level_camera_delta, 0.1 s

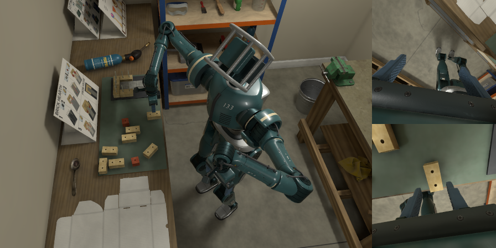R -159 1371 1133, -1 100 1, -18 -1 98, 50. L 146 1101 541, 0 100 0, -56 0 83, 110. Base. Camera 1478, 2 80 59, 100 -2 0

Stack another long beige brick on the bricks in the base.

R500537501500501499500 L500500500 B500500500
